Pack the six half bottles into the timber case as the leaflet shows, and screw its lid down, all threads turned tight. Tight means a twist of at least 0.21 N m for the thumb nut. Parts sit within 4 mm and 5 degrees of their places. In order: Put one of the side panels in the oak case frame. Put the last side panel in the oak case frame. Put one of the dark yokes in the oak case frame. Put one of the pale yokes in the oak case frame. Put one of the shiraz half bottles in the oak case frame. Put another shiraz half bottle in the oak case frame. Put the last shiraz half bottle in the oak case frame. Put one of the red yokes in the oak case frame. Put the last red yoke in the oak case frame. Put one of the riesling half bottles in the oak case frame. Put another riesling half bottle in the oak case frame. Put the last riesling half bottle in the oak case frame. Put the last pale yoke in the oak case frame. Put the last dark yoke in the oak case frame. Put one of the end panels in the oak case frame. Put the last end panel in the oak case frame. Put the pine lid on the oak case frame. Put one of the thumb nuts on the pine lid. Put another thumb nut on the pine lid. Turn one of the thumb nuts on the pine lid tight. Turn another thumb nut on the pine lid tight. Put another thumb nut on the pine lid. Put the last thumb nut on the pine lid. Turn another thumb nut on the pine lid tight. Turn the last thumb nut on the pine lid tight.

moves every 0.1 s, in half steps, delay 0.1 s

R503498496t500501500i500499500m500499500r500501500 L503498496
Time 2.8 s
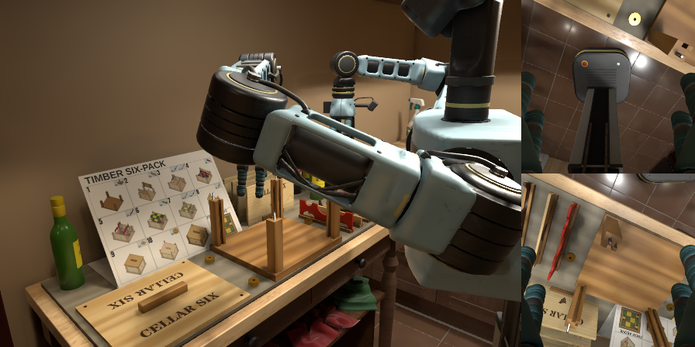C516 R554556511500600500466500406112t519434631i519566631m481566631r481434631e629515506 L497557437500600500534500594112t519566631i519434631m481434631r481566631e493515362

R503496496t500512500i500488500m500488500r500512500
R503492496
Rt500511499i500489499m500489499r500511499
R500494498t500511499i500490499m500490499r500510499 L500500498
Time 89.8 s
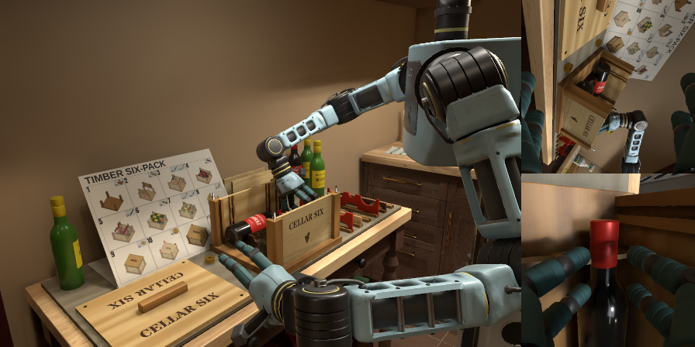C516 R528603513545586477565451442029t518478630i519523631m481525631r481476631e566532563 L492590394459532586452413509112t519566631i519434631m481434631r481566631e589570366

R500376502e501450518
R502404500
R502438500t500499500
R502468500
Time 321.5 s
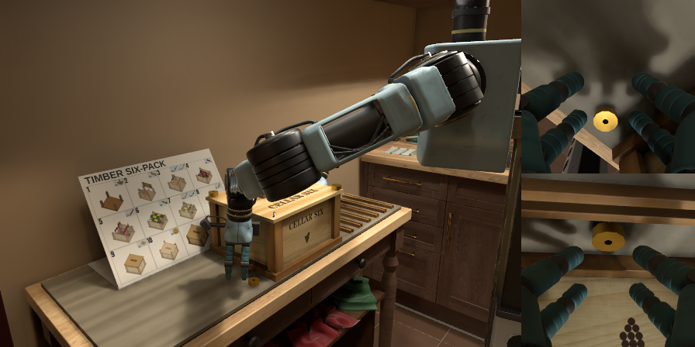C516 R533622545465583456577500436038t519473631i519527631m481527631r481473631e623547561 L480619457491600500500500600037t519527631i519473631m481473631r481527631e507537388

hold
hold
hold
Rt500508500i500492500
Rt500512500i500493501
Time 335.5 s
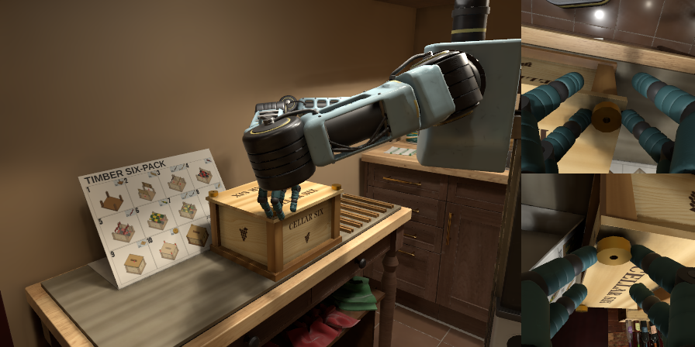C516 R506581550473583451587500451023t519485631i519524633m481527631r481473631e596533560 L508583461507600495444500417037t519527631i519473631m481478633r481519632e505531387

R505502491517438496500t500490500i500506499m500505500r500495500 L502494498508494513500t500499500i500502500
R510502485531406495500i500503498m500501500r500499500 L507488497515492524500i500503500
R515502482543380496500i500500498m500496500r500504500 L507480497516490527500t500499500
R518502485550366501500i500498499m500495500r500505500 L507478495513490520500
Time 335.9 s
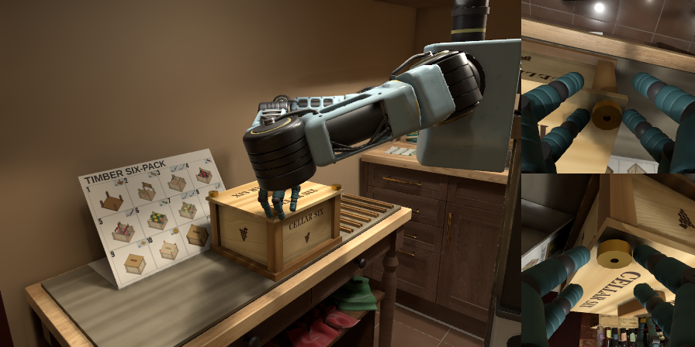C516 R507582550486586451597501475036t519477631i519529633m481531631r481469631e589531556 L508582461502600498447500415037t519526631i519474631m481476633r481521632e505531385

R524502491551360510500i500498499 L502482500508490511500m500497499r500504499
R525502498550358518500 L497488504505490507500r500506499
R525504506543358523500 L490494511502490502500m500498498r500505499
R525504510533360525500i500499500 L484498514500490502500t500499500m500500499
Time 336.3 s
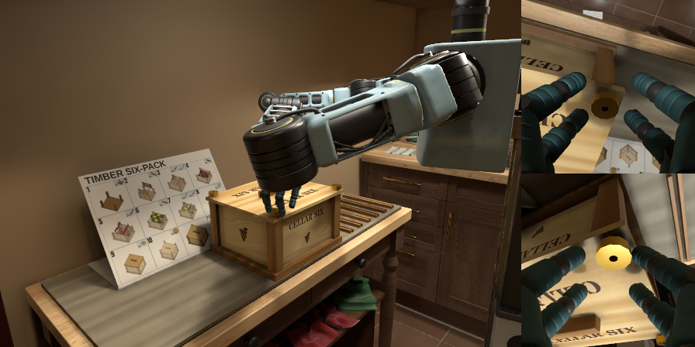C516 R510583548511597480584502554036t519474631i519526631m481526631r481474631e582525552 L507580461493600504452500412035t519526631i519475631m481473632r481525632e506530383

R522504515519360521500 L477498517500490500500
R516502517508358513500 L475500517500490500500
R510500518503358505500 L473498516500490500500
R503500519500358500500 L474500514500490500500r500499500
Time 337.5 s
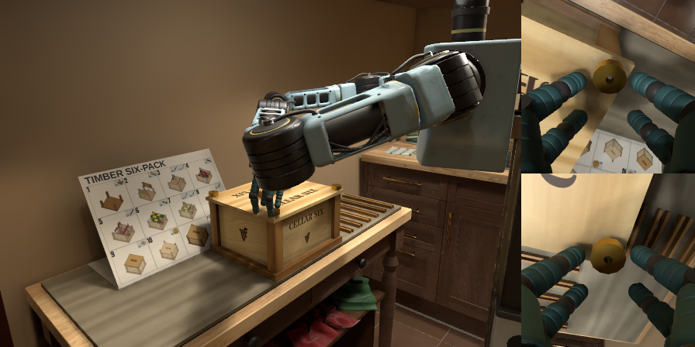C516 R510584556502600508405500532035t519474631i519526631m481526631r481474631e585521556 L500583466492600503467500406034t519525631i519475631m481474632r481525631e505532388

L502504498
hold
hold
hold
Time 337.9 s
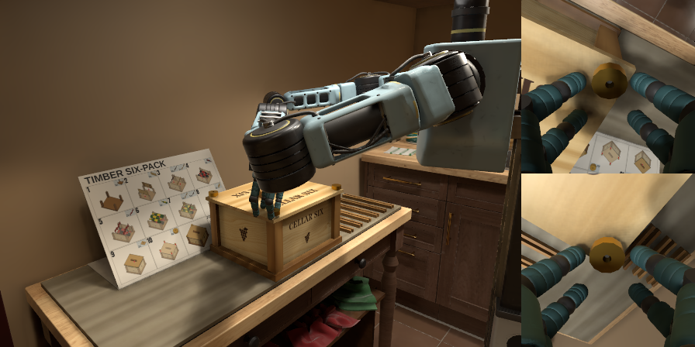C516 R509584557501600509401500514035t519474631i519526631m481526631r481474631e585521556 L500584466492600503467500405034t519525631i519475631m481474632r481525631e505532387

R504500499500502500500t500506500i500494500m500494500r500506500 L502498498500502500500t500493500i500505501m500507500r500494500
R504500499498506500500t500503500i500498500m500498500r500502500 L502498498500504500500t500498499i500501500m500503499r500497499
R504500499498510500500t500505499i500493498m500492498r500508498 L502498500500508500500t500495499i500507499m500509498r500492498
R506498499498518500500t500505500i500495500m500495500r500505500 L504498503500518500500t500495500i500505500m500506500r500495500
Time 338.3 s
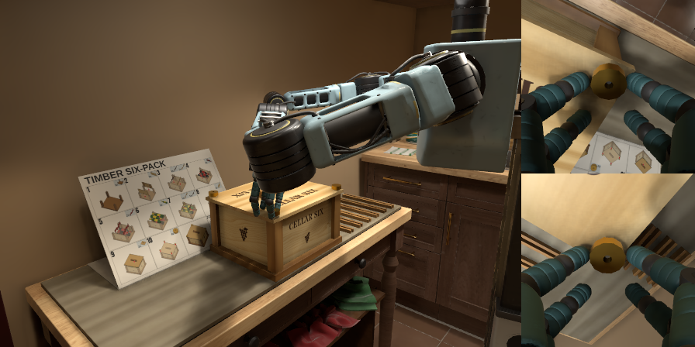C516 R509584557501600508401500516028t519478631i519522631m481523631r481477631e585521556 L500584465492600503466500406028t519522631i519477631m481478631r481522631e505532387

R509498497500542500500 L505498505500542500500t500496500
R513498494500570500500t500499501i500502501m500497501r500503501 L509498509500572500500t500502500i500499500m500504501r500497501
R516500490500604500500t500498500m500496500r500504500 L512500512500604500500t500498500i500502500m500501500r500499500
R518500489500630498500t500504499i500494499m500496499r500504499 L516500513500630500500t500494498i500508497m500506497r500495498
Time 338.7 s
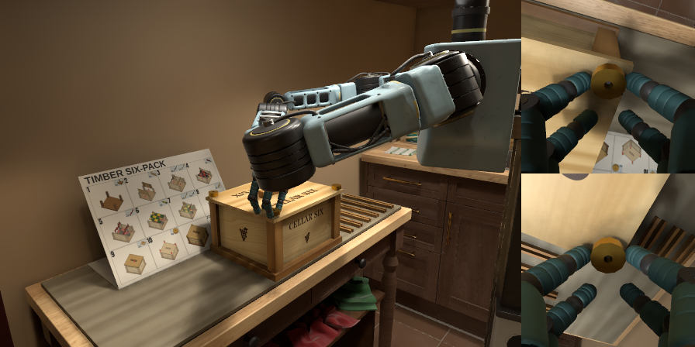C516 R510584556503600507408500539026t519479632i519522632m481518631r481482631e585521556 L500583466493600505445500417026t519521631i519479631m481484631r481517631e505532387

R517498484500644498500t500509497i500488496m500491496r500508496 L521500511500646500500t500489497i500514496m500511496r500490496
R515498480500652498500t500512496i500483494m500487495r500513495 L523498507500654500500t500489496i500516494m500512495r500488495
R511498477500654500500 L526498504500656500500e494480501
R508498475500656500500t500511497 L526498500500656500500t500489497m500505498e493480503
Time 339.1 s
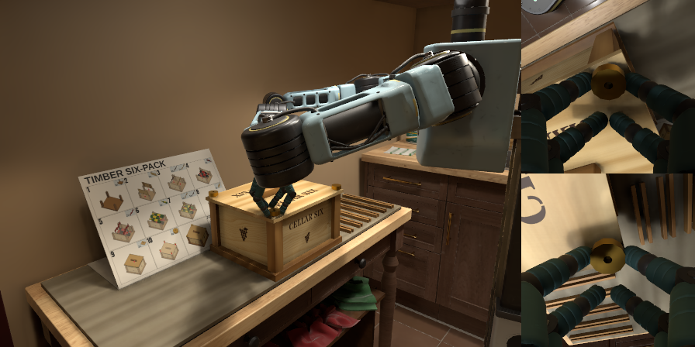C516 R513584554508600503459501591021t519481631i519519631m481508628r481492628e585522556 L503584468498600508403500477021t519519631i519481631m481493627r481508627e505530387

R504498476500656500500m500497499r500503499 L525498494500656500500t500490497e496486501
R498498475500656500500 L524498489500658500500i500515495e497492504
R493498477500656500500 L520498485500658500500e498492502
R489498480500656500500 L517498482500658500500e497490506
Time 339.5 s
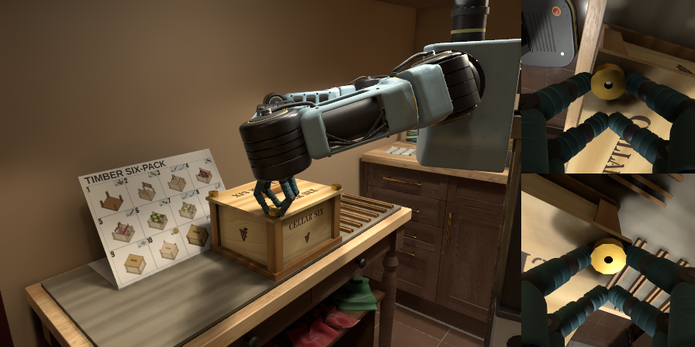C516 R513584551508600496539500592021t519482631i519519631m481507627r481493627e585524555 L507584468504600507418500557021t519518631i519481631m481494627r481507627e504528387

R486498484500656500500 L513498480500658498500e496486501
R484498487500656498500 L509498477500658498500
R481498491500656498500 L504498476500658500500
R481498495500656500500 L500498476500658500500
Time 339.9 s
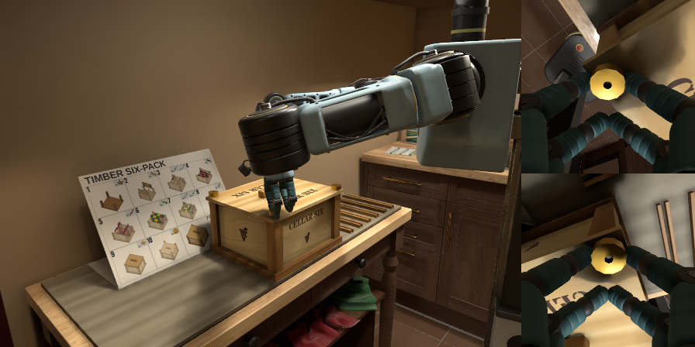C516 R510584548503600492594500533021t519482631i519519631m481507627r481493627e586526555 L509584465508600501487500599021t519518631i519481631m481494627r481507627e504526387

R482498499500656500500 L495498477500656500500
R481498503500656500500 L491498478500656500500
R482498510500656500500 L487498482500658500500
R486498512500656500500 L484498485500658500500
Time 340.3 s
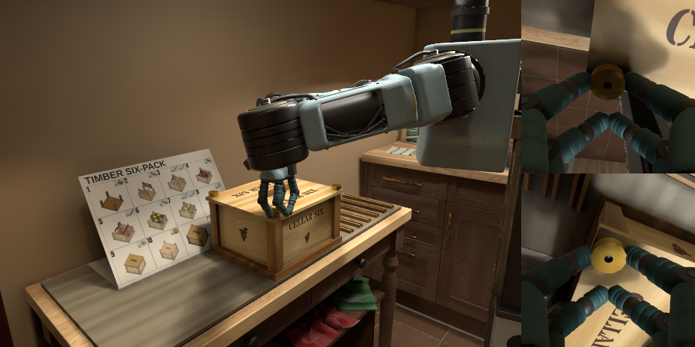C516 R507584549496600492588500453021t519482631i519519631m481507627r481493627e586527555 L508584461506600494565500576021t519518631i519481631m481494627r481507627e503525387

R490498515500656500500 L481498489500658500500
R493498517500656500500 L479498495500658500500
R497496520500656500500 L478498499500658500500
R501496520500656500500 L479498505500658500500
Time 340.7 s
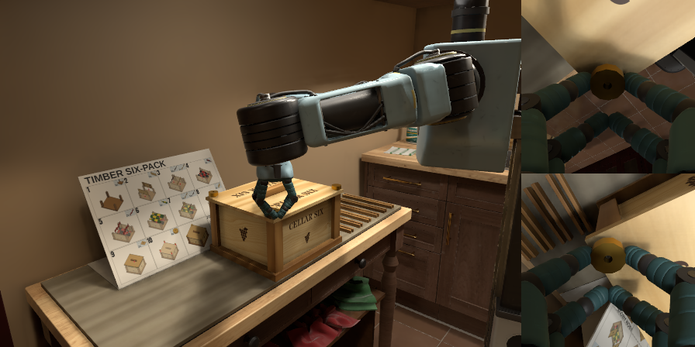C516 R504584551492600497525499403021t519482631i519519631m481507627r481493627e586528555 L504584459500600491600500503021t519518631i519481631m481494627r481507627e503523388

R505496519500656500500 L480498509500658500500e497484508
R510498518500656500500e495512491 L484498514500658500500e497482506
R514498516500656500500 L487498518500658500500
R518498515500650500500 L491498519500650500500
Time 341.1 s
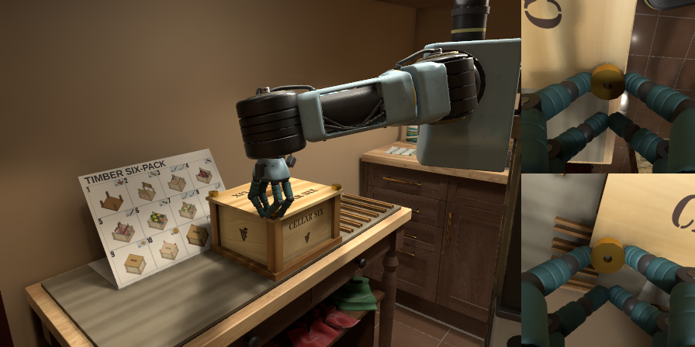C516 R505584555494600505437500422021t519481631i519518631m481507627r481493627e586529554 L501584461493600494561500421021t519518631i519481631m481494627r481507627e502520388

R515496510502612500500 L494498515500610500500
L499498510502566500500
hold
R502498500500510500500
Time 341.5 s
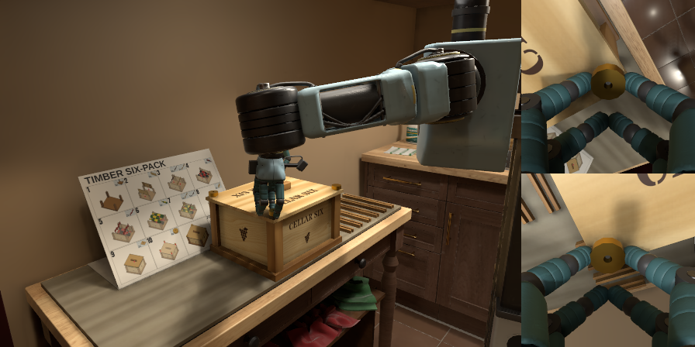C516 R507584556496600508409500458021t519481631i519519631m481507627r481493627e586530554 L500584463492600498519500402021t519518631i519481631m481494627r481507627e502519388

hold
hold
R502496498500498500500t500508497i500489497m500498499r500502499 L502498500500498500500t500493498i501512496m500502499r500497499
R500496498500494500500t500503499i500496499m500499500r500501500 L502498498498494500500t500497500i500504499m500501500r500499500
R500498498500486500500t500499500i500501500m500501500r500499500 L502498498498486500500t500501500i500499500m500499500r500501500
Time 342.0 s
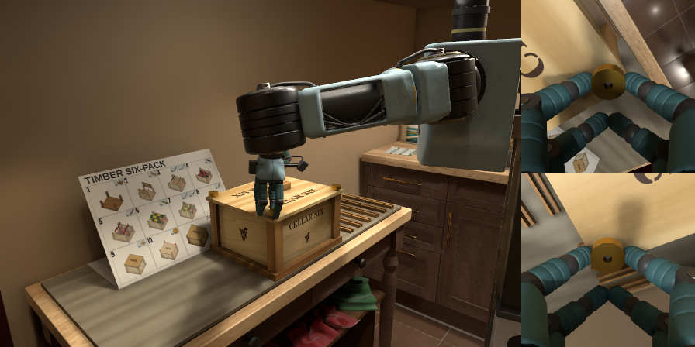C516 R507584556497600508408500461021t519481631i519519631m481507627r481493627e586530554 L500584463491600499516500401021t519519631i519481631m481494627r481507627e502519388

R498498498500472500500t500497500i500503500m500503500r500497500 L503498494500472500500t500503500i500497500m500497500r500503500
R495498493500436500500t500495500i500505500m500505500r500495500 L505498491500436500500t500505499i500495500m500495500r500505500
R491498491500398500500t500494500i500507500m500512502r500488502 L510498485500400500500t500505499i500494500m500488502r500511502
R490498484500370500500t500497500i500503500m500513503r500487503 L515498484500370500500t500503500i500497500m500487503r500512503
